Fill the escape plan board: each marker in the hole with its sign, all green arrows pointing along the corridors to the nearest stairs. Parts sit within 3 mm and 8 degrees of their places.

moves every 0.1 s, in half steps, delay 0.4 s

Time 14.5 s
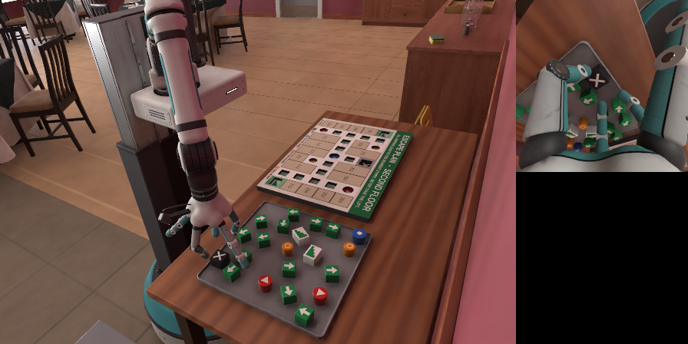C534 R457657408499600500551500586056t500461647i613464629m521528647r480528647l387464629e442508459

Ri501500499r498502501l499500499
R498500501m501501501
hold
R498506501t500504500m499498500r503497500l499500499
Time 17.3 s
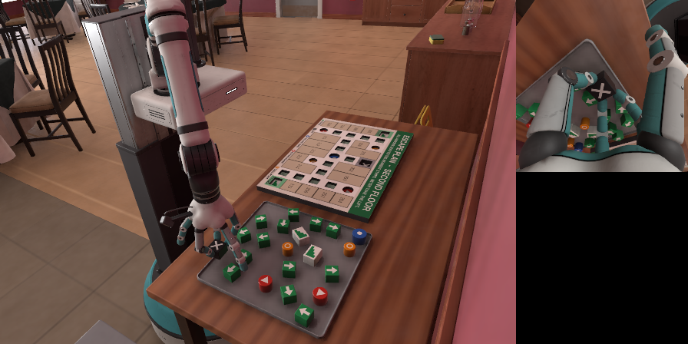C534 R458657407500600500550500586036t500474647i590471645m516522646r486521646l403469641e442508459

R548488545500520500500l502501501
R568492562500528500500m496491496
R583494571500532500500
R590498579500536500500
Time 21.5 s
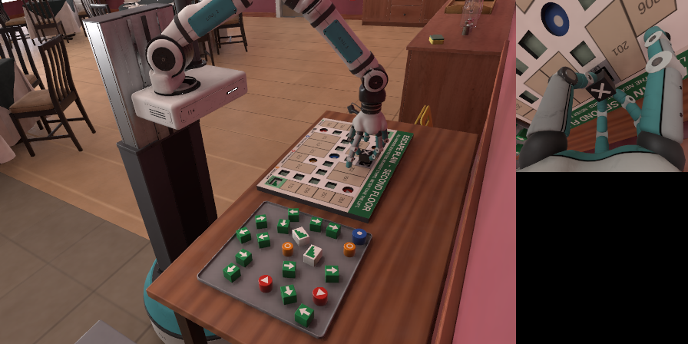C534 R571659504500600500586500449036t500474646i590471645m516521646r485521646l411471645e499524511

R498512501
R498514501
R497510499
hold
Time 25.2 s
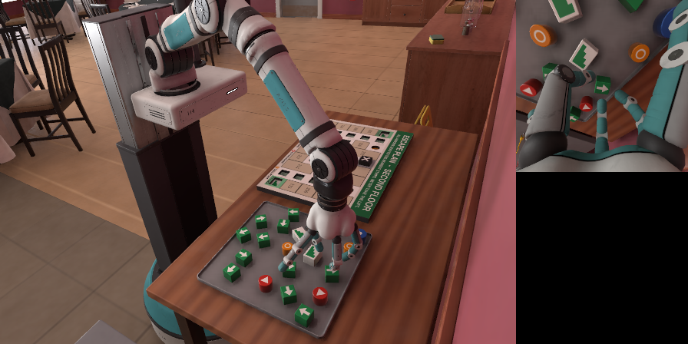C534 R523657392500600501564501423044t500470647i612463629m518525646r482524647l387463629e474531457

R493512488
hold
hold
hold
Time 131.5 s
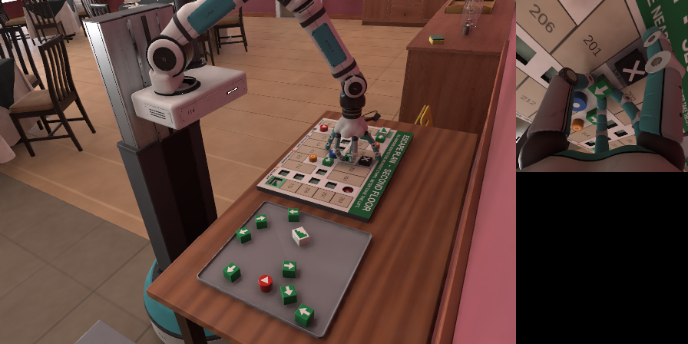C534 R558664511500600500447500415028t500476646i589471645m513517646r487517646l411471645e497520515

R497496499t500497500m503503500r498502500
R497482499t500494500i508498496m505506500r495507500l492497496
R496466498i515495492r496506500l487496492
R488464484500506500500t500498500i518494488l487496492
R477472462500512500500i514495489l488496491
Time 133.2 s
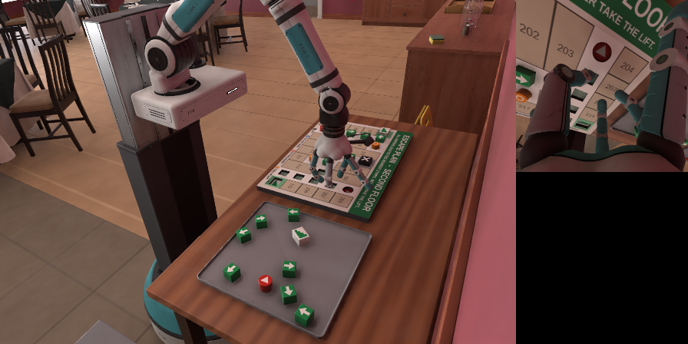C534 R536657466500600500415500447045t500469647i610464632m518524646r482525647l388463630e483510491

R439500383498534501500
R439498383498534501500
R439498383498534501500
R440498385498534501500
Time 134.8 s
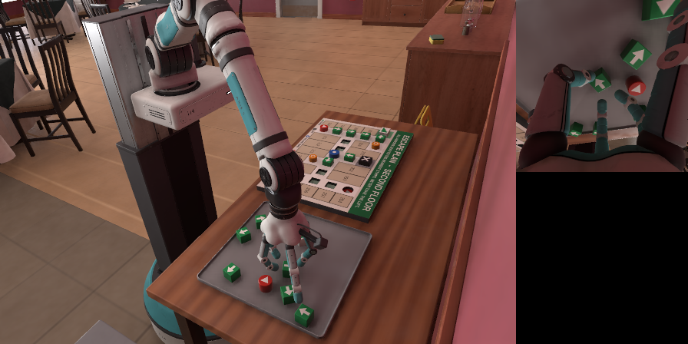C534 R499661395500600500401500517045t500469647i613463629m518524646r482525647l387463629e463523455

R499498503
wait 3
R500512500t500503500m499498500r502497500
R500524500502502499500t500505500m498497500r503496500
R501522502t500505500r503496500
R498512501t500505500m497497500r503496500
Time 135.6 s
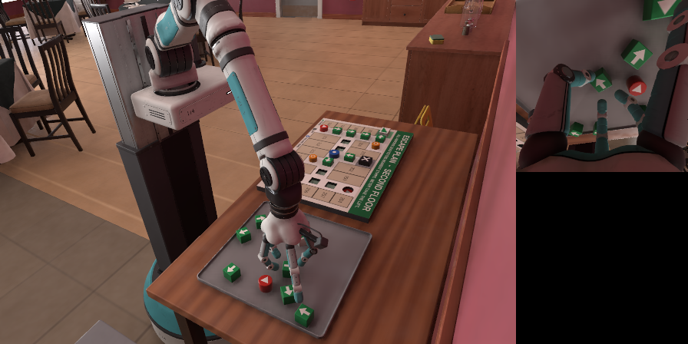C534 R499661396500600500401500517045t500469647i613463629m518524646r482525647l387463629e463523455

R498504501t500505500m497497500r503496500
Rt500505500m498497500r503496500
R498488501t500500499m498496501r500499500
R498476501t500503498i499500501m499498499r502497498l501500501
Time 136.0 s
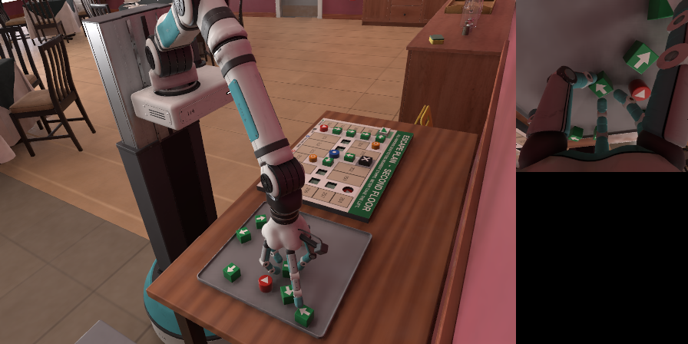C534 R500665395500600501402500517038t500474647i613463629m516522646r485522647l387463629e464526453

R498460501t500507497i496501503m497496498r503495497l503501503
R498454501t500511496i494502505m496495496r505493496l506502505
R499468503t500510496i494502505l507502506
Ri494502505m497494497r504492497l506502505
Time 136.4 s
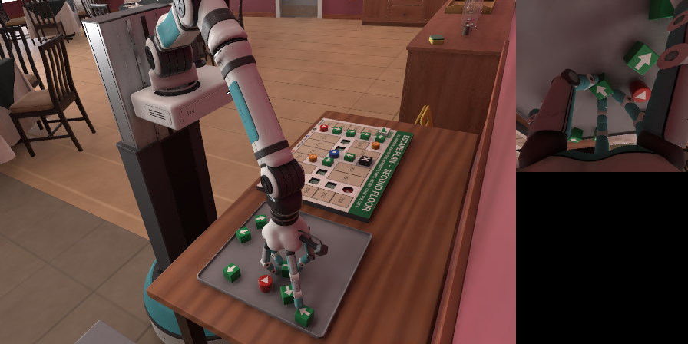C534 R500664396500600501402500517032t500476647i613463629m515520647r486520648l387463629e464526454

R500498500i494502505l506502505
Ri494502504l506502505
Ri494502504l506502504
Ri494502504r503492496l503501502
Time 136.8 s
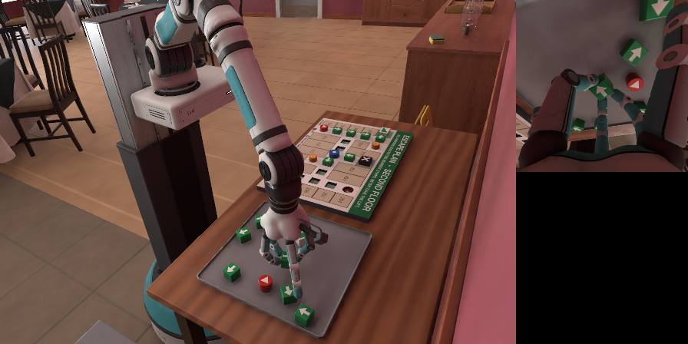C534 R499657396500600500402500517030t500478647i608465633m513520646r487519647l392465634e462521456

R502494511500498500500t500512494i494502504m495491496r505489495
R509488527500494500500t500513493i493502504m495491495r506489494l503501502
R518486550500488500500i495502503
R528488574500482500500i496502502r505489494
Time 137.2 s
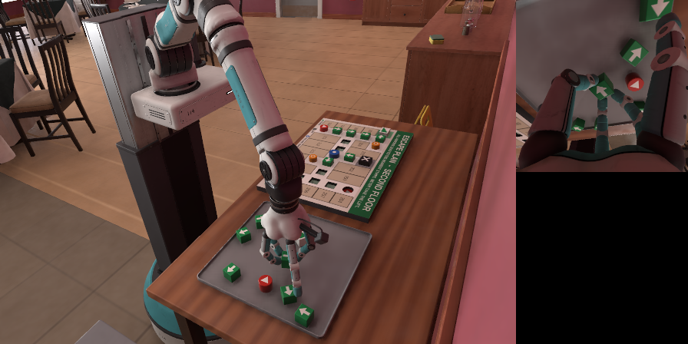C534 R500657395500600501402500517030t500478647i600467639m513520646r487519647l399467639e462521456

R535492593500476500500
R541496606500472500500
R542498612500472500500i498500501m496491496
R542498612500472500500
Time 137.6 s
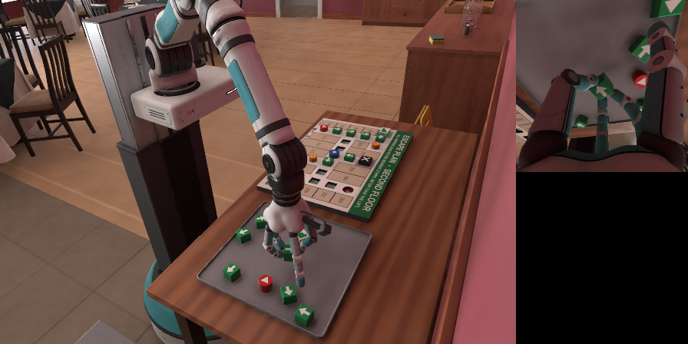C534 R502655401500600501401500513029t500478646i593470643m513519646r488519647l402468641e463518459

R542498612502470499500
R542498612502470499500
R543498614502470499500
R543498614502472499500
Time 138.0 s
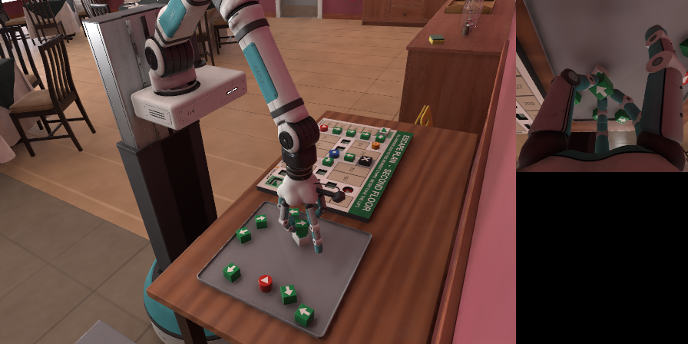C534 R511654423499600500400499493029t500478646i591471645m513519646r488518646l403469642e469512470

R544498611502472499500
R543498610502472499500
R542500612502470499500
R542498612502470499500r504488495
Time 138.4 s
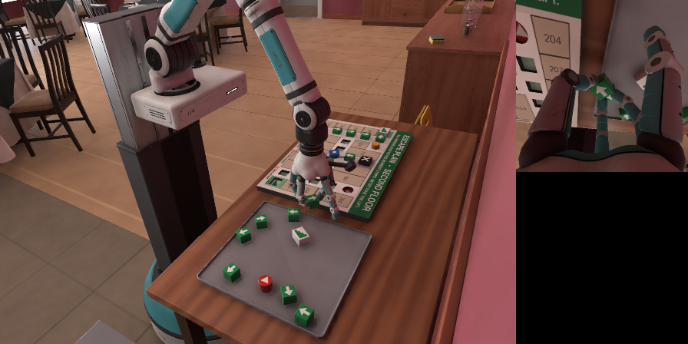C534 R521654447500600500404499471029t500478646i589471645m513519646r488518646l404469642e474508482

R542498612502472499500
R543498610502472499500
R543498610502472499500
R542498612502470499500
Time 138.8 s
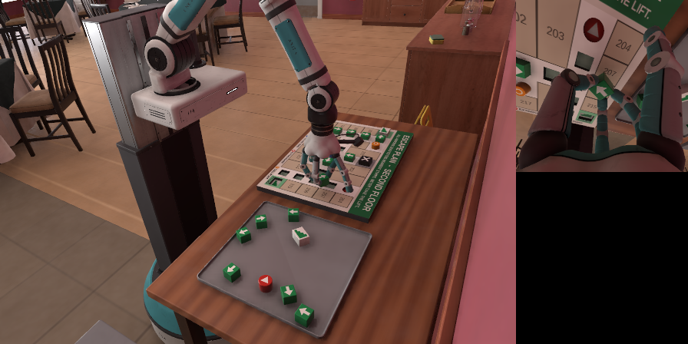C534 R531655472500600500413500451029t500478646i589471645m513519646r488518646l404469642e480506494

R542498612502470499500
R542498612502472499500
R539498603502474499500m497491496r504488494
R531502586500478500500
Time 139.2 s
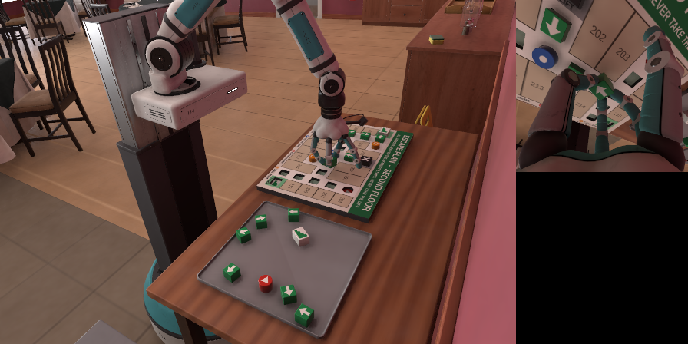C534 R541655496500600500425500433029t500478646i589471645m513519646r487518647l404469642e485507507

R524508563502484499500
R515512540502488499500
R505510520
R500504507
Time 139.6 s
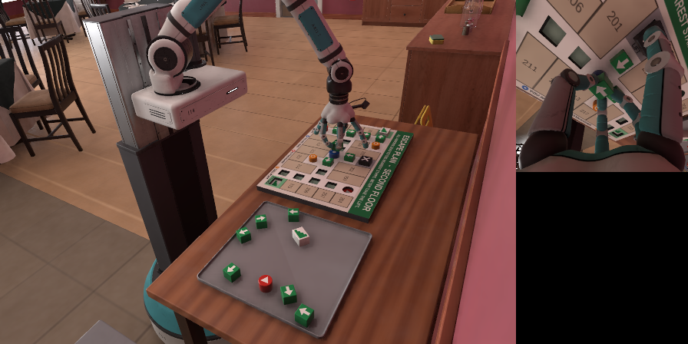C534 R550655520500600500441500419029t500478646i589471645m513519646r487518647l404469642e489510520

hold
hold
hold
hold
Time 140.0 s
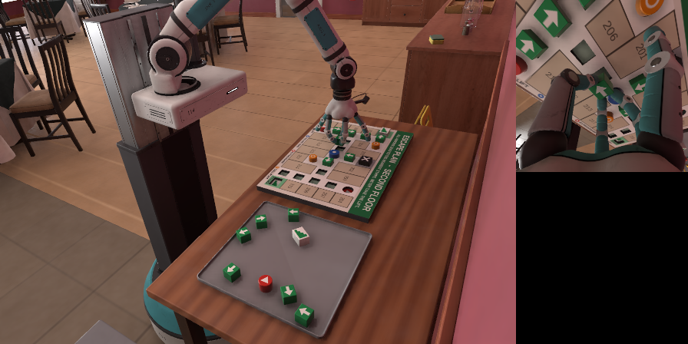C534 R554657530500600500449500414029t500477646i589471645m513519646r487518647l404469642e492514525

R496498498
hold
R496496498m498490496
hold
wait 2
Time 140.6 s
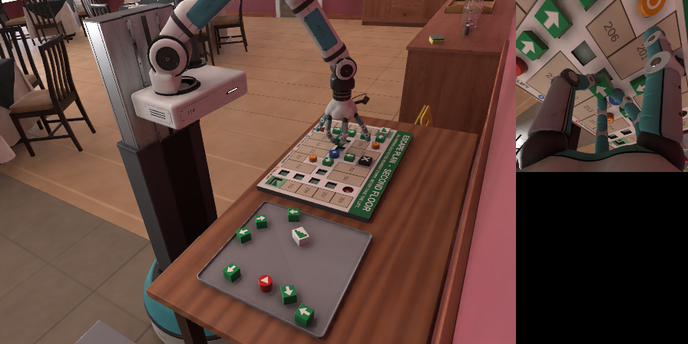C534 R554657530500600500449500414029t500477646i589471645m513519646r487518647l404469642e492514525

R497512499
R499522498
R499522498
R497516499
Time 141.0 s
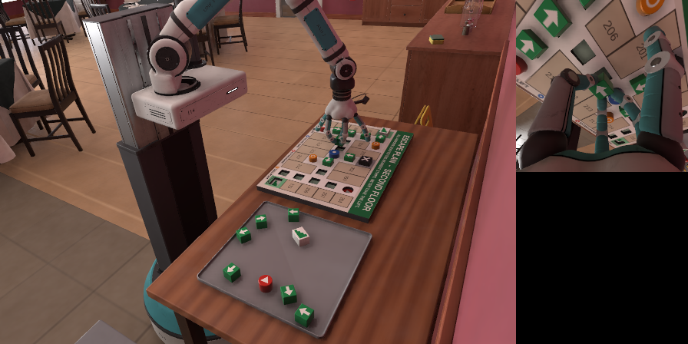C534 R554657530500600500449500414029t500477647i589471645m514518646r487518646l404469642e492513525

R496516500
R497514499
R497508499
hold
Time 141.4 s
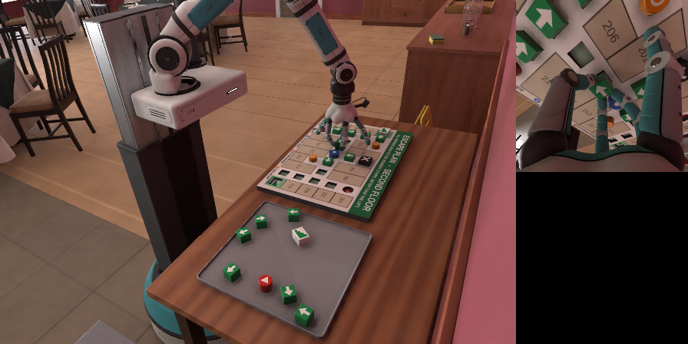C534 R554661530500600500449500414029t500477647i589471645m514518646r487518646l404469642e494516525

Rt500514493m498491496r503488494
hold
Rt500511495m498493497r502491496
R497500499t500504498m499498499r501497499
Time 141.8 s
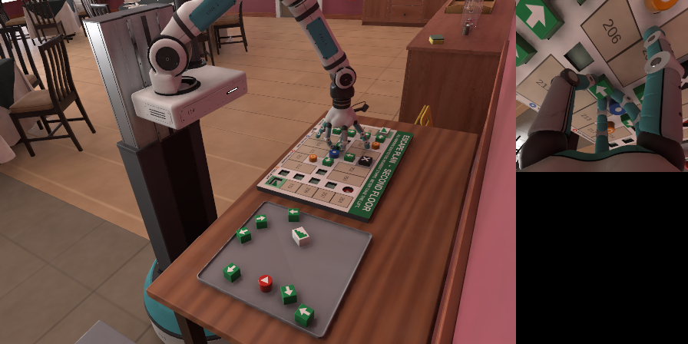C534 R554664530500600500449500414029t500477647i589471645m514518646r487518646l404469642e495518525

Rt500499500m500501500r500501500
hold
Rt500499500m501500500r499500500
Rm501500500r499500500
R497496499t500497500m503502500r497502500
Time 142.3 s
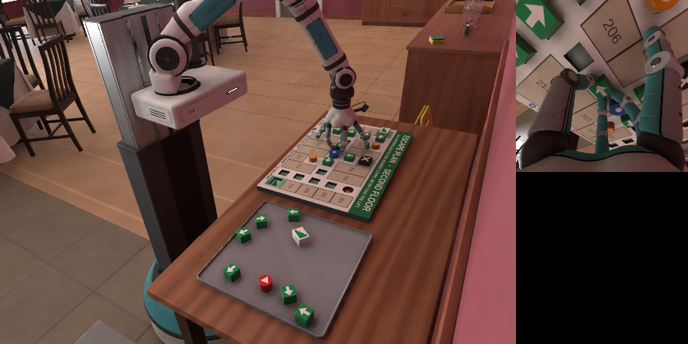C534 R554664530500600500449500414029t500477647i589471645m514519646r487518646l404469642e495518525

R497482499t500494500i508498496m505506500r494506500l495498496
R496468498i513496492r495506500l491497493
R488464484500498500500i516495489m502503501r497504500l487496490
R478470464500494500500i515495489l489497491
R464480437500490500500l492498494
R452488417500488500500i507498495l496498496
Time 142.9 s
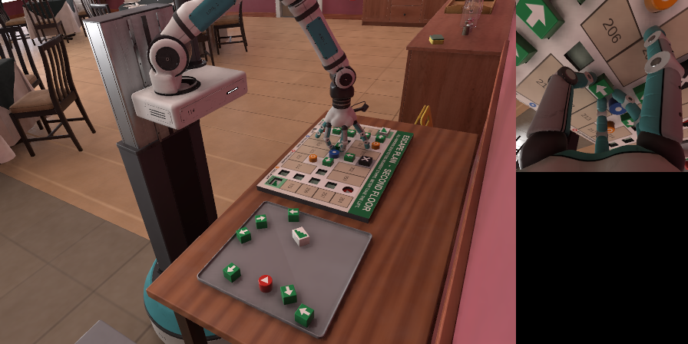C534 R554663530500600500449500414038t500472647i591470645m516522646r484521647l403468642e495517525

R445494400500486500500l498499498
R438496390500482500500i502500498
R436498387498482501500i501500499l499500499
R433498386498482501500i502499498
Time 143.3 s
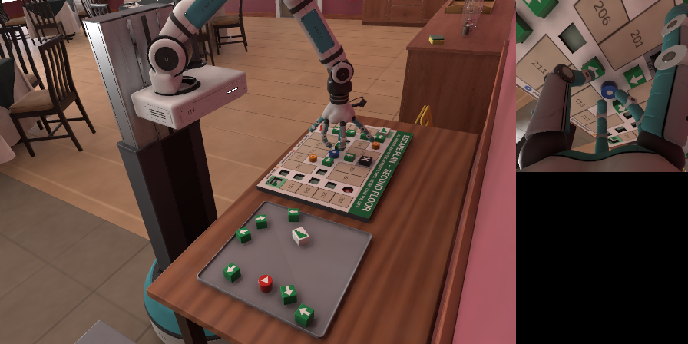C534 R550657522500600500453500412046t500469647i609464632m519525647r481525647l390464631e490511521

R433498386498482501500i503499497
R436498387500482500500
R438498386500482500500
R435500385498484501500
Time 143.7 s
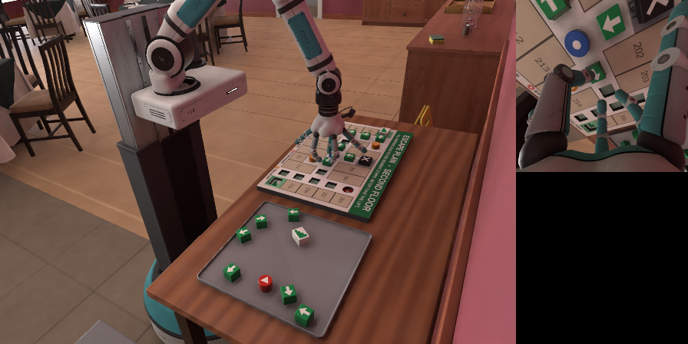C534 R537657499500600500464500407046t500469647i611464631m518525647r481525647l388464629e485507508

R436498387497484499500
R438498390497482499500
R444502403498484501500
R454508420498488501500
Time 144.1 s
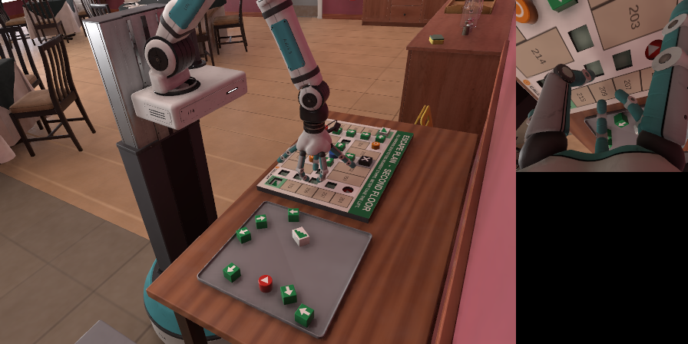C534 R523657475500600501477501403046t500469647i612464630m518525647r481525647l387464629e478505494

R470516446498492501500
R481520469498496501500
R493512488
R498502497
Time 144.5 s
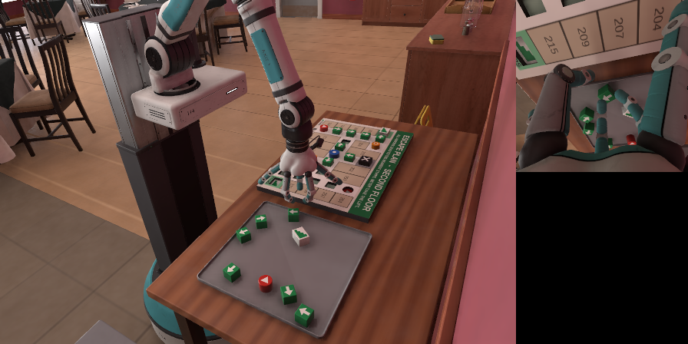C534 R512657454501600501488501401046t500469647i611464631m518525647r481525647l387464629e471505482

hold
hold
hold
R498512501t500503500i501499498m498498500r501499500
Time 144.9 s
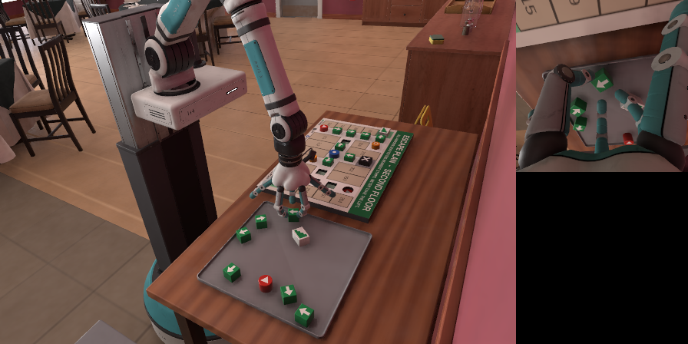C534 R506661443500600500493500400046t500469647i611464631m518525647r481525647l387464629e470508476

R498526501t500506500m496496500r503496500
R498524501t500506500m496496500
R497512499t500506500i503499497m497495500r503496500
R497504499t500506500m497495500r503496500
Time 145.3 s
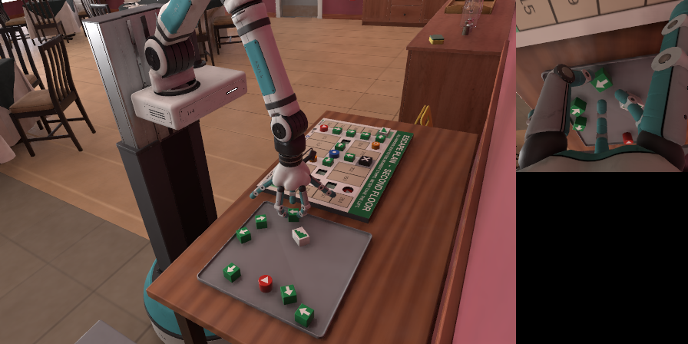C534 R506661443500600500493500400046t500469647i611464631m518525647r481525647l387464629e470508476

Rt500506500m497495500r503496500
R498488501t500502499m499498499r501499500
R498476501t500505497i503500498m497496497r502497498l501500501
R498462501t500509495i500501500m496493496r504494496l504501504
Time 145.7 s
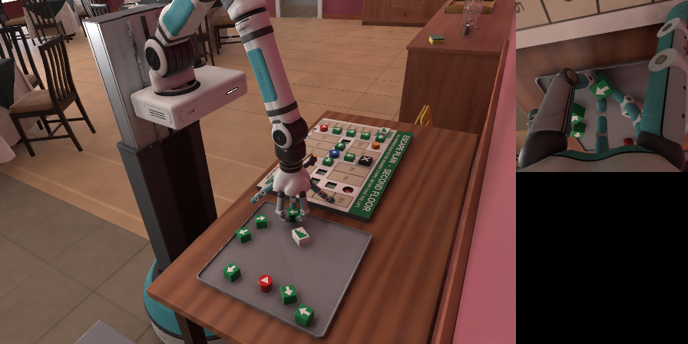C534 R506665443500600500493500400035t500475647i609464633m515521647r484521647l387464629e472511474

R497454499t500510495i496502504m495492496r505493496l506502505
R497468499i494502505l506502505
Ri494502505r504494497l506502505
R500498500i494502505l506502505
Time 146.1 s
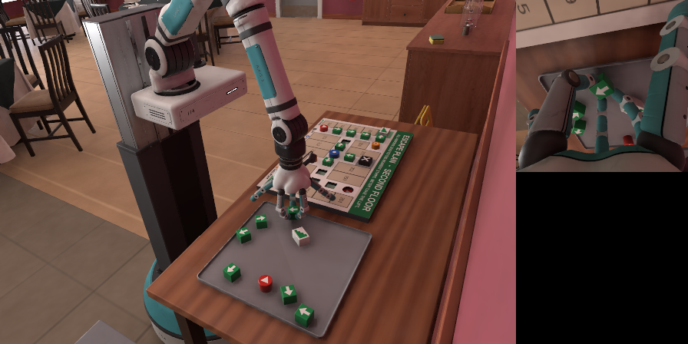C534 R506662443500600500493500400031t500477647i611464631m514519647r485520647l388464629e472510475

Ri494502505r503493497l506502504
Rl506502504
R497498499i498500501l506502504
R501494506500504500500t500513493m494490494r505491495l507502504
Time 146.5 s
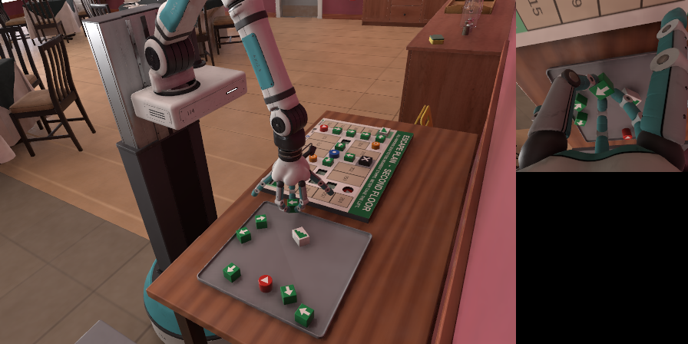C534 R506657443500600500493500400030t500478647i605467637m513519647r486520646l395466635e469506478

R507488519500508500500i499500500m494489494r506490495l507502504
R515486540500512500500t500513493i497501502l506502503
R525490560500520500500i496501503l505502502
R534494575500528500500i495501503
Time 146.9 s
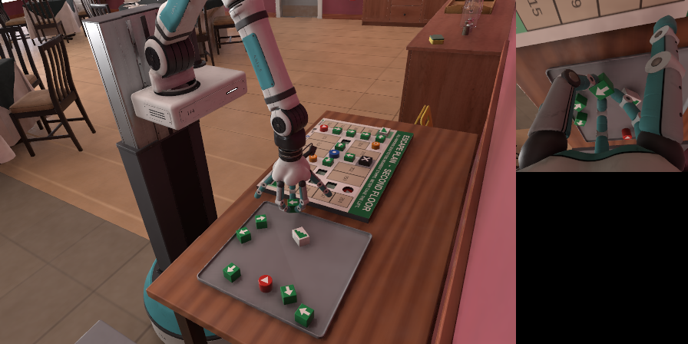C534 R506657443500600500492500400030t500478647i599468640m513519647r486520646l402468641e469506478

R540496586500532500500i499500500
R540498590502532499500i502499499
R540498590502532499500i500500499
R536500583502530499500
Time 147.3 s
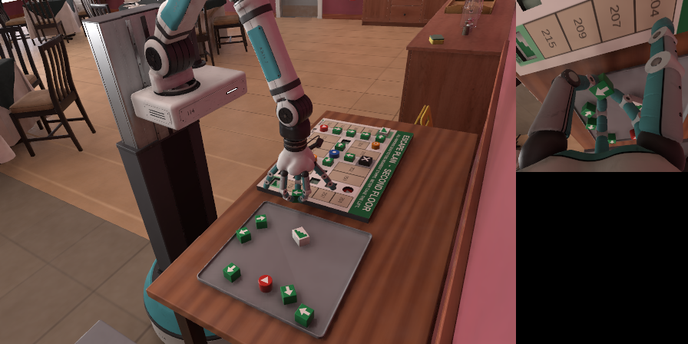C534 R511655453500600500480500402029t500478646i597468642m513519646r486519646l410471644e470504483

R532504572502526499500
R522508552502520499500i496502502r505490495
R512512532500514500500i495502503m495489494
R505510516
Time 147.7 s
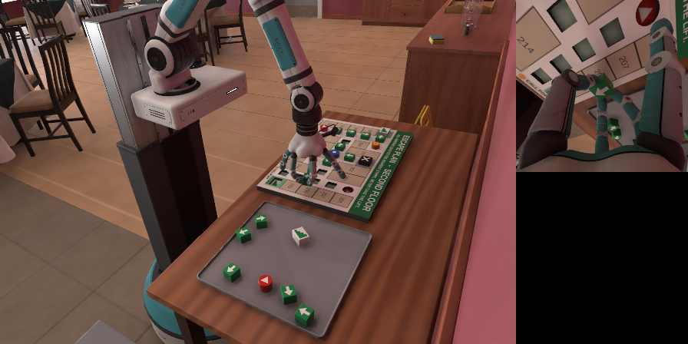C534 R520654473500600500457499410029t500478646i595469642m513519646r486519646l411471645e475503493

R501504506501502497500
hold
hold
hold
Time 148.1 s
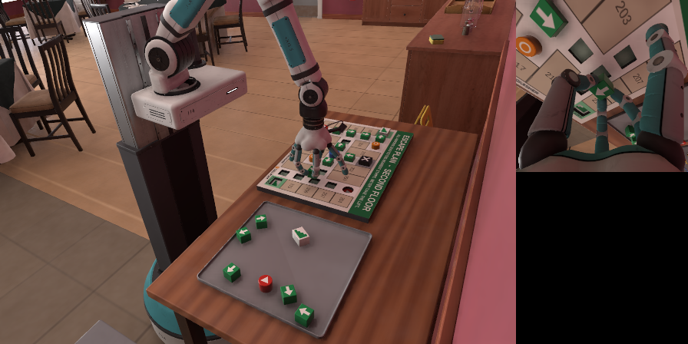C534 R525656482499600500446499416029t500478646i592470644m513519646r486519646l411471645e480504499

R497512499500498500500m496489495
R497524499500496500500
R498522501
R498516501
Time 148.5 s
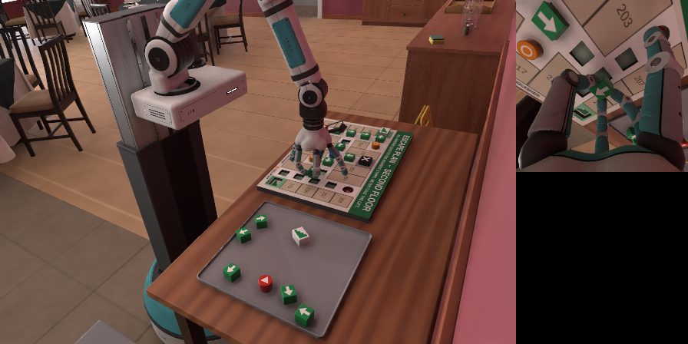C534 R525657483500600500445500417029t500478647i589471645m513518646r486519646l411471645e480504499

R497516499
R497514499
R497508499
hold
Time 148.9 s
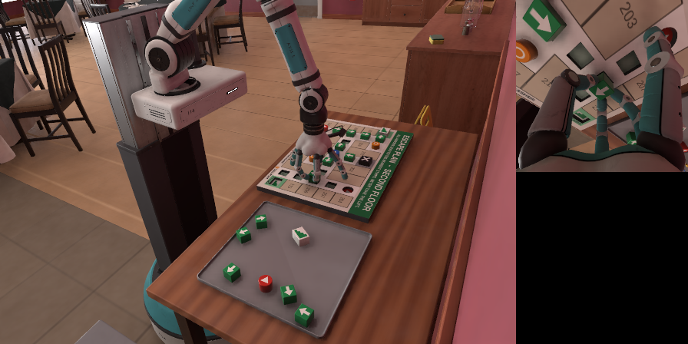C534 R525661483500600500446500416029t500478647i589471645m513518646r486519646l411471645e483507498

hold
hold
R497500499t500507497m498494498r502495498
Rt500501500m500499500r500499500
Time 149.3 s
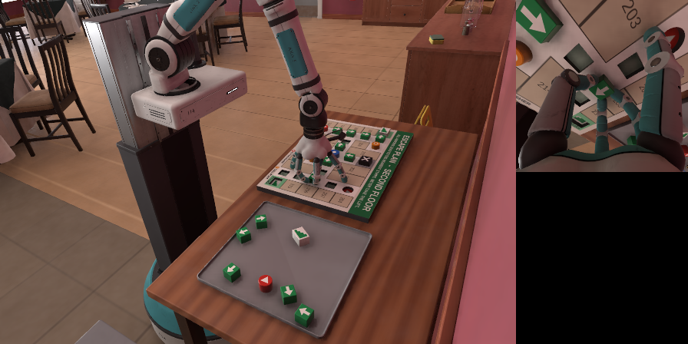C534 R525664483500600500446500416029t500478647i589471645m513518646r486519646l411471645e485509498

Rt500499500m500501500r500501500
Rm500501500r499501500
Rt500499499m501501499
R497496499t500499500i502499499r499501500l498499499
R497482499t500494500i503499499m504504500r497504500l497499499
R496468498t500493500i513496493m504504500r496505500l487496493
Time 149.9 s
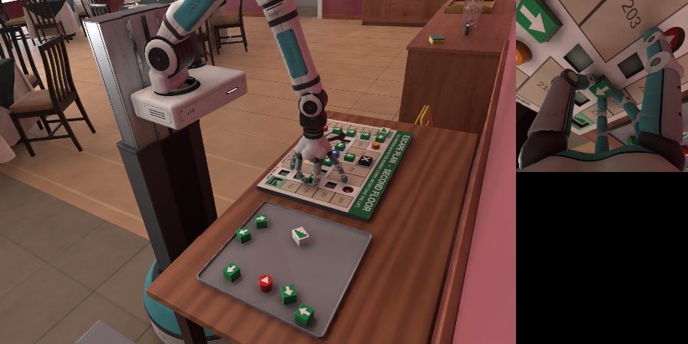C534 R525664483500600500446500416032t500476647i589471645m513520647r486520646l411471645e485509497

R491466485500494500500t500495499i516495489r497503500l484495490
R484472465500486500500t500499500i514496490r499501500l485495490
R474480438500476500500i507498495l490496492
R464488417500468500500i505498495l493497494
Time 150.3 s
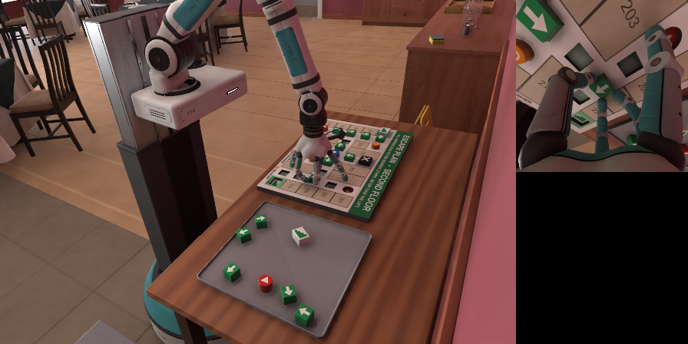C534 R525662483500600500446500416039t500472647i592470644m516522646r484523646l408470644e484508498

R459494401500462500500
R455496391500456500500i506498494l497499497
R453498388498454501500
R452498389498456501500
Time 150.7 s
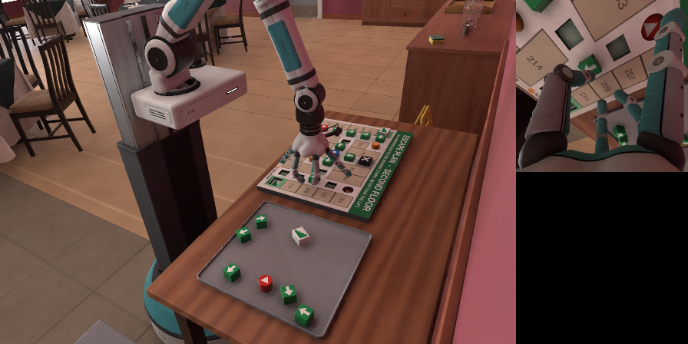C534 R521657473500600500458500409045t500470647i606466635m518524646r482525646l391465633e478505495

R452498389498456501500
R453498388498454501500
R453500388498454501500
R453500388498456501500
